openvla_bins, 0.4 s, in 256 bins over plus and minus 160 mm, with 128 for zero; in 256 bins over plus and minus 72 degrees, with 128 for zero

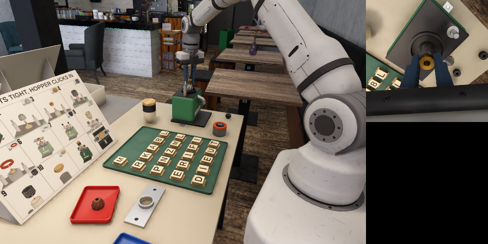R 28 -186 1045, -3 88 47, 90 -18 39, 21. Base. Camera 500, 2 -89 -46

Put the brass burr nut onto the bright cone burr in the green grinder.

128 130 129 127 184 157 24 128 128 128
